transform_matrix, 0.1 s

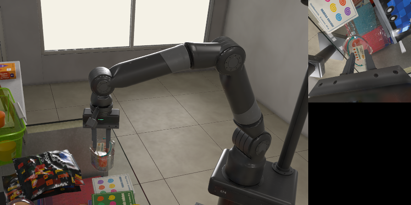R 468 -432 1078, 0 0 -100, 49 -87 0, 30. Camera 1244 54 1722, -82 -33 -47, -41 91 8
matrix: 0.874 0.486 0.000 0.468 0.486 -0.874 -0.003 -0.432 -0.002 0.003 -1.000 1.078; gripper: 0.030

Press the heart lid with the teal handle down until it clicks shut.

matrix: 0.874 0.486 0.000 0.468 0.486 -0.874 -0.007 -0.432 -0.003 0.007 -1.000 1.096
